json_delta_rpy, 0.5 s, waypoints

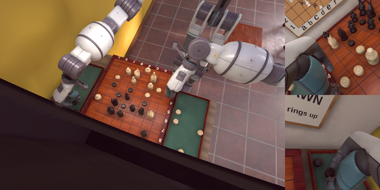R 888 -438 47, 2 0 -100, 91 -42 2, 12, tips 21 34 153, 24 79 155, 8 55 86. L 565 -5 92, 1 -1 -100, -100 -2 -1, 21, tips 21 -29 154, 22 -87 155, 9 -54 93. Base. Camera 890 30 754, -31 -21 -93, -53 85 -1

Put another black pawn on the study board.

{"right": {"position": {"x": -53.7, "y": 137.4, "z": 86.2}, "rotation": {"roll": 0.3, "pitch": 0.5, "yaw": 16.0}, "grip": 0.00, "thumb": {"thumb_x": 1.1, "thumb_y": 3.1, "thumb_z": -0.8}, "index": {"index_x": 0.4, "index_y": -3.1, "index_z": -0.6}, "middle": {"middle_x": 0.0, "middle_y": -0.1, "middle_z": -0.3}}, "left": {"position": {"x": 10.1, "y": 109.3, "z": 56.8}, "rotation": {"roll": 0.3, "pitch": 0.0, "yaw": -2.9}, "thumb": {"thumb_x": -0.2, "thumb_y": 0.2, "thumb_z": 0.0}, "index": {"index_x": -0.1, "index_y": 0.5, "index_z": -0.1}, "middle": {"middle_x": 0.0, "middle_y": -0.2, "middle_z": 0.3}}, "base": {"forward": -0.1, "left": -0.1, "turn_left": 0.0}}
